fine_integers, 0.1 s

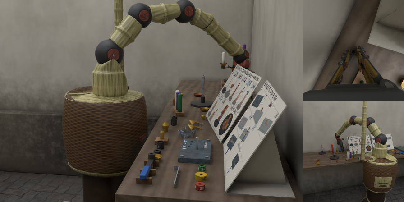R 576 483 28, 24 -24 -94, -71 -70 0, 24. Camera 945 -1457 499, -42 88 -22, 90 43 -1
57553,48329,2845,27398,-11407,4822,2354

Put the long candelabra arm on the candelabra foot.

57517,48346,3390,27395,-11392,4823,0
